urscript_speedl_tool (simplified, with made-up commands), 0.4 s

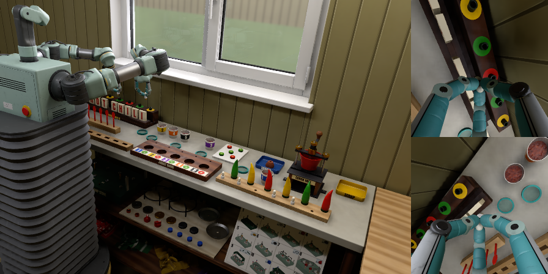R -286 591 1799, 10 96 26, -29 28 -92, 5, tips 0 -9 145, 8 5 146, -11 7 146. L -481 632 1956, 14 92 38, 28 -40 87, 5, tips 0 10 145, 8 -5 145, -11 -6 146. Base. Camera 809, 3 42 91, 100 -7 0

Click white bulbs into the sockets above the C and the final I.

right: speedl(in_tool([0.008, 0.001, 0.001, 0.00, -0.01, 0.00]), a=5)
right: rq_move(225)
right: set_thumb([-0.003, -0.002, 0.001])
right: set_index([0.000, 0.000, 0.000])
right: set_middle([0.000, 0.000, 0.000])
left: speedl(in_tool([-0.008, 0.000, -0.001, 0.00, 0.01, 0.00]), a=5)
left: rq_move(225)
left: set_thumb([0.000, 0.000, 0.000])
left: set_index([0.000, 0.000, 0.000])
left: set_middle([0.000, 0.000, 0.000])
set_base([0.000, -0.002, 0.000])
